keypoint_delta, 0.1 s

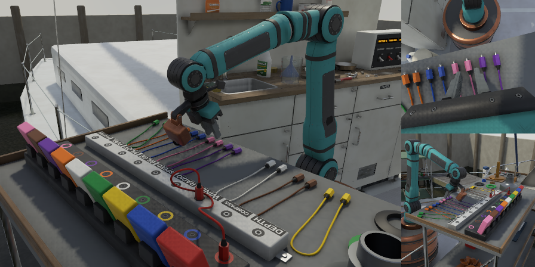R 39 382 968, 35 88 32, 68 0 -73, 29. Camera 436, 0 37 93, 100 0 0

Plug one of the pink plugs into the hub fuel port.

R512528511500500499500500499
